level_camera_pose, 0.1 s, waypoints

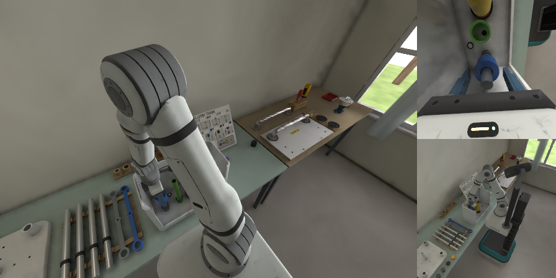R -225 666 320, 0 100 0, 52 0 -86, 69. Base. Head -32 45. Camera 848, 0 71 71, 100 0 0
R444666330500600500552500414069 B500500500 E500500

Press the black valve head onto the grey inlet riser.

R444649330500600499551500414064 E501500
